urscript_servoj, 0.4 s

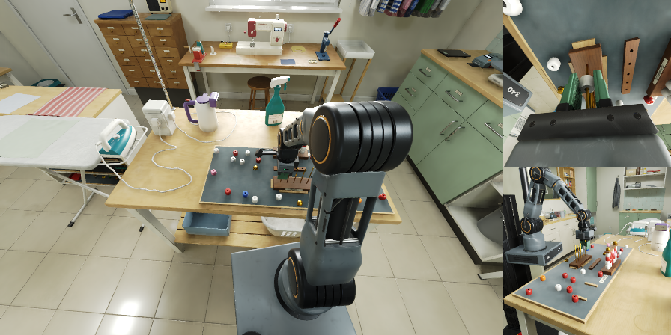R joints 6 16 122 0 42 -83, 432 -39 93, 0 0 -100, 97 -23 0, 22. Torso joints 510. Base. Camera 15 154 672, 63 -10 -77, -16 -99 0
servoj([0.1024, 0.2748, 2.1264, -0.0026, 0.7378, -1.4433])
rq_move(194)
set_torso([0.510])
set_base([0.000, 0.000, 0.0000])

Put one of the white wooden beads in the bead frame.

rq_move(134)
set_base([0.000, 0.000, -0.0002])
